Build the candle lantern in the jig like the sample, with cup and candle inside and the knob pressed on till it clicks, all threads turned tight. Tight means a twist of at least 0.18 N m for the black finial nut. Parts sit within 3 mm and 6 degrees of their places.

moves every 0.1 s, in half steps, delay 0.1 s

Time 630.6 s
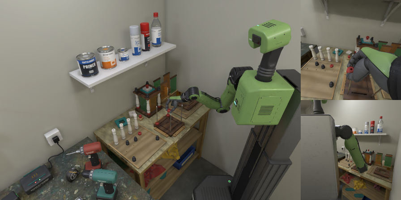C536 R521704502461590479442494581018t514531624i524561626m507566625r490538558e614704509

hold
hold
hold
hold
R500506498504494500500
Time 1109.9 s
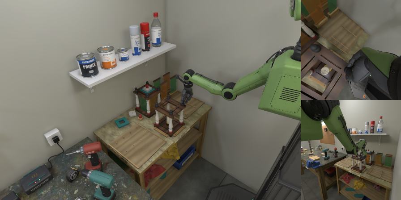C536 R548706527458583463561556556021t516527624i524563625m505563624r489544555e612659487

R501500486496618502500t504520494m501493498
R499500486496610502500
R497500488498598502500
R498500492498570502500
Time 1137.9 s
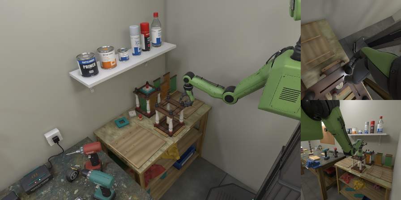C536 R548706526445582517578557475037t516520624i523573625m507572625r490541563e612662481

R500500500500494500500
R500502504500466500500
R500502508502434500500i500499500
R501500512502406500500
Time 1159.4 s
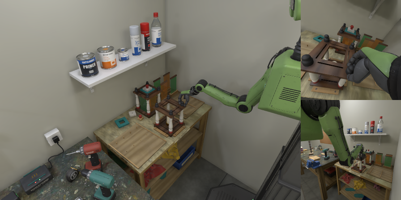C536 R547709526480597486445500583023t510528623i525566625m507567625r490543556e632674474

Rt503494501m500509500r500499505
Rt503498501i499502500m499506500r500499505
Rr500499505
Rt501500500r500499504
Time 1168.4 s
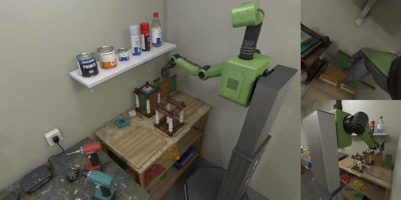C536 R521701616503600497432504573019t515531623i523565625m506565625r490540565e588658548

Rm500503501
Rr500500501
hold
hold
R491510488500496500500
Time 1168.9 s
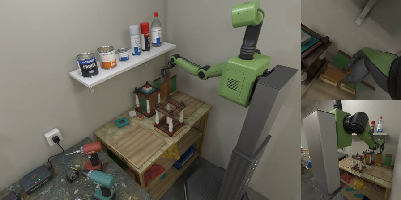C536 R521701616503600497432504573025t515527624i523567625m506567625r490540566e588658548

R481524481500490498500
R479536479500490498500
R483538485500492498500
R492536490500496500500
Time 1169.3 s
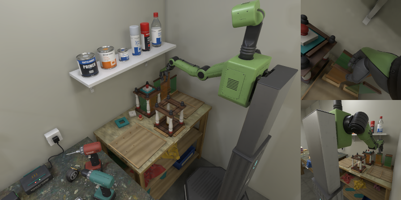C536 R518706613504600498428505570025t515527624i523567625m506567625r490540566e586658547

R498528496
R500516498
hold
hold
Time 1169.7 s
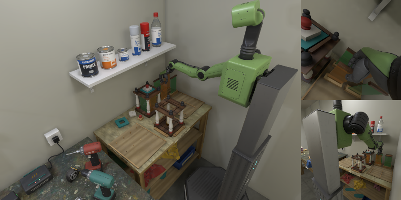C536 R517711612504600498427505569025t515527624i523567625m506567625r490540566e586658547

R500500500
Rt500504500i500497500m500496500
Rt500505500m500495500
Ri500497500m500495500
Rt500504500i500496500m500495500
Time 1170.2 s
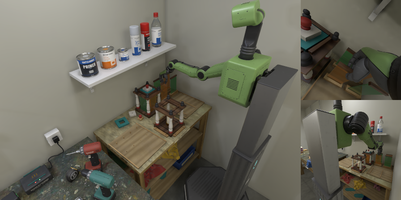C536 R517711612504600498427504569018t515531624i523564625m506563625r490540566e586658547

Rt500504500m500495500
Ri500496500m500495500
Rt500504500i500496500m500495500
Rt500499500i500496500m500500499
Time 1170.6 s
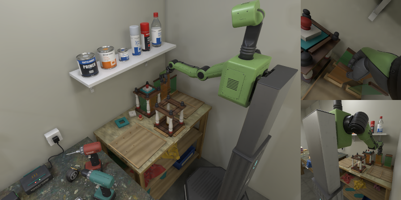C536 R517711612504600498428504569011t515533624i523560625m506559626r490540566e586658547

Ri500496501m500501500
Ri500496500
Rt500509498i500498499m500495499r500500499
Rt501517495i499496497m500492497r500500497
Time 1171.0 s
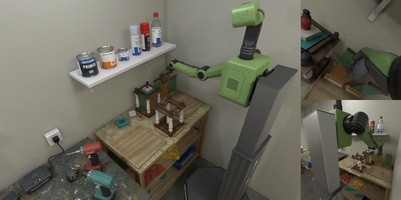C536 R517711612504600498428504569011t515532625i524557626m506559626r490540566e586658547

Rt502523492i498493496m499489495
Rr500500497
Rt502519493i498491497r500500497
hold
Rr500500497
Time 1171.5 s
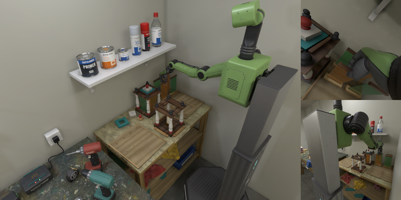C536 R517711612504600498427504569007t515536624i523558625m505557625r490540562e586658547

Rr500498498
hold
Rr500498499
hold
hold
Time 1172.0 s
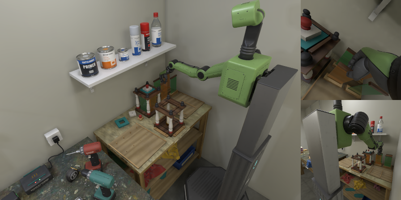C536 R517711612504600498427504569007t515535624i523557625m505557625r490538559e586658547

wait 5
R500494500
R500480500e500482500
R500464500e500464500
R500454500e500454500
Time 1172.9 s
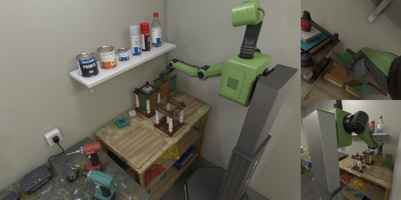C536 R517708612504600498427504569007t515535624i523557625m505557625r490538559e586657547

R502458498e500458500
R502468500e500464500
R500486500
hold
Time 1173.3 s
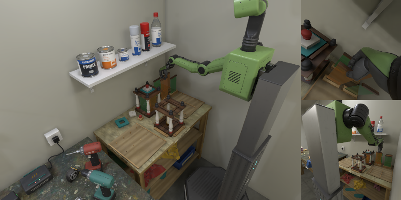C536 R517701612504600498427504569007t515535624i523558625m505557625r490538559e586648546

hold
R500496500
hold
hold
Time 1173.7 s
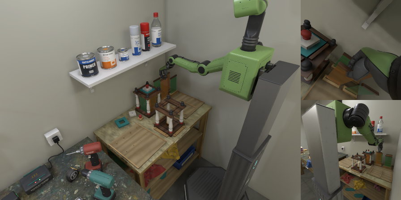C536 R517701612504600498427504569007t515535624i523558625m505557625r490538559e586648547

R502494496
R505486488498500498500
R513484473496498496500
R522484461492498494500
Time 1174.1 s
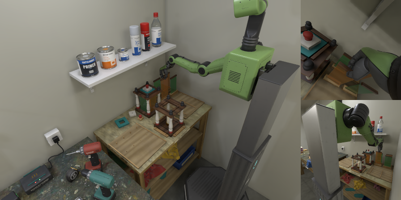C536 R518698609505600496427506568007t515535624i523558625m505557625r490538559e587651545

R532484450490498493500
R537482444488498491500
R543482440485498489500
R547482438485498489500
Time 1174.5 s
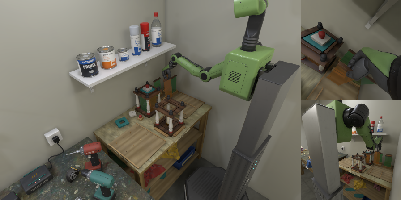C536 R526695597511599488427516566007t515535624i523558625m505557625r490538559e590659539

R551486433483498487500
R551488435483498487500
R541492446485500489500
R530496460490500491500
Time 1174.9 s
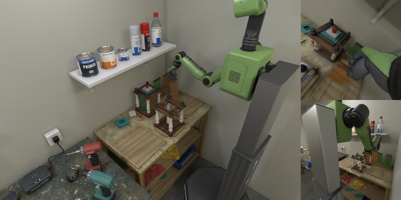C536 R535692586518596479428527564007t515535624i523558625m505557625r490538559e593664535

R515498479
hold
hold
R500498500
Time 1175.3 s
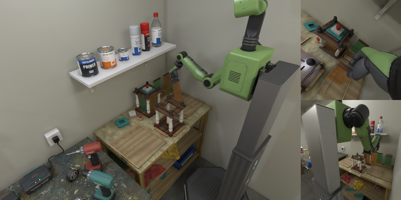C536 R538692582521595476429532563007t515535624i523558625m505557625r490538559e594666533

R500488500e500488502
R500472500e500470502
R500458500500500500500e500456502
R500454500e500454500
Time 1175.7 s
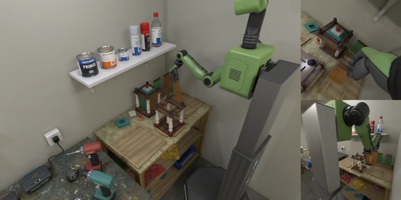C536 R538688582521595476429532562007t515535624i523558625m505557625r490538559e594664533

R500458500e500456500
R500470500e500468500
hold
hold
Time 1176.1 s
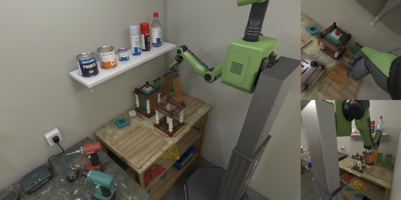C536 R539680582521595476429532563007t515535624i523558625m505557625r490538559e594655533

hold
hold
hold
B500500497
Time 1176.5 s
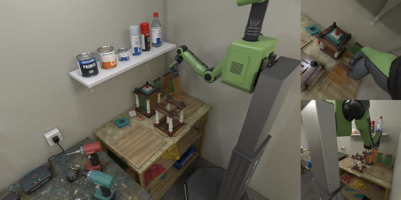C536 R539681582521595476429532562007t515535624i523558625m505557625r490538559e594655533

B500500486
B500500468
R502498500 B500500452
R504498502 B500500446
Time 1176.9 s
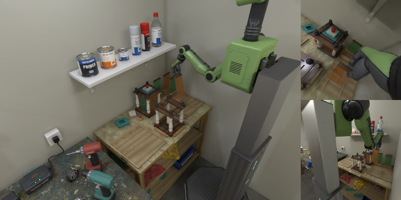C536 R546681586520595475433532567007t515535624i523558625m505557625r490538559e598655534

R504498500 B500500452
B500500468
B498500488
R494500498 B491500500
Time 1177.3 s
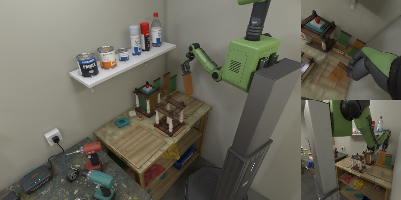C536 R564680594516595472441532574007t515535624i523558625m505557625r490538559e609655535

B478500502
B464500501
B452500500
B443500500
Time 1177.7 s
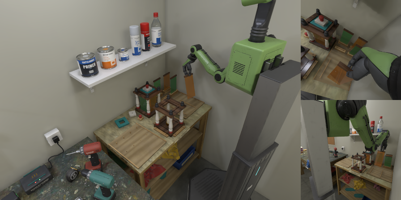C536 R567681585517594472441533574007t515535624i523558625m505557625r490538559e613655529

B438500499
B437500499
B439500499
B445500500
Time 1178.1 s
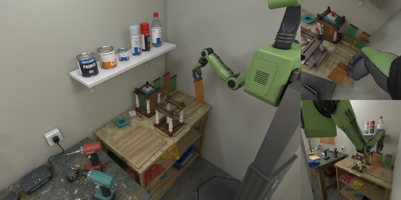C536 R582680563517595472441532574007t515535624i523558625m505557625r490538559e627655507

B454500500
B465500500
B479500499
B492500501
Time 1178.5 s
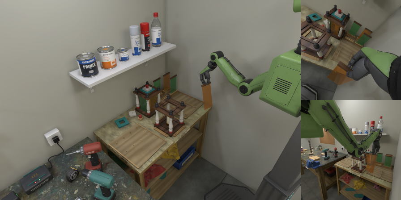C536 R593680547516595473441532574007t515535624i523558625m505557625r490538559e638655490

B500500508
B501500521
R496500500 B501500535
B500500548
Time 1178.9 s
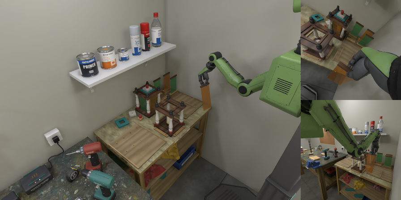C536 R587681545518595473438532572007t515535624i523558625m505557625r490538559e637655488

B500500558
R498500498 B499500566
B500500572
B500500576
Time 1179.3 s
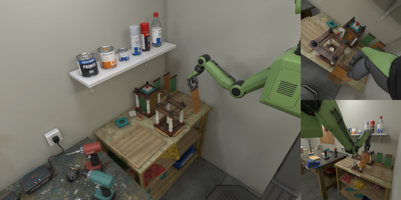C536 R564680532522595476427532560007t515535624i523558625m505557625r490538559e623655485

B500500578
B500500577
R500498498 B500500575
B500500569
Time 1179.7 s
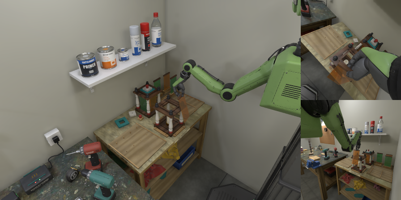C536 R538681510527595482415532542007t515535624i523558625m505557625r490538559e606655478

B500500562
B500500552
B500500541
R502498500 B500500529
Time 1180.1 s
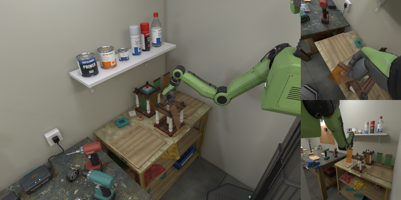C536 R521681489530595487409532527007t515535624i523558625m505557625r490538559e594655469

B500500516
R502500502
hold
hold
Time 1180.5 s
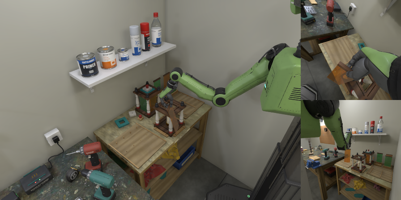C536 R518681484530595488408532523007t515535624i523558625m505557625r490538559e590655466

hold
hold
R488484501500504504500
R472464505500510510500
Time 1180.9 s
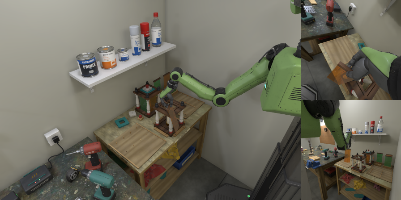C536 R518680485530595488408532523007t515535624i523558625m505557625r490538559e591655466

R457440516501518518500
R449426531501522524500
R452420550505524524500
R465426570507524522500
